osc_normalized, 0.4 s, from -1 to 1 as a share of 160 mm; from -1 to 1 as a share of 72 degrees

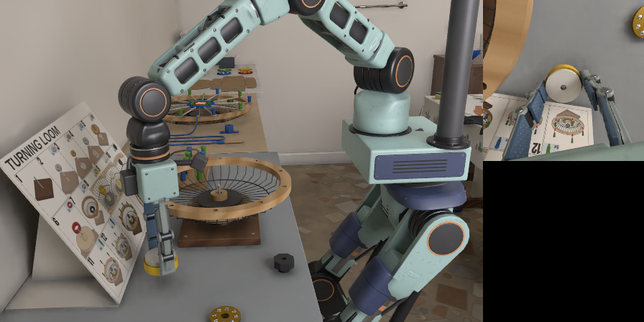R 528 374 56, 0 0 -100, -42 91 -1, 58. Base. Camera 384 1102 487, -1 -94 -34, -100 2 -3

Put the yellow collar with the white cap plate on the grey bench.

[0.004, 0.008, -0.175, 0.000, 0.000, 0.000, 0.30, 0.000, 0.000, 0.000]
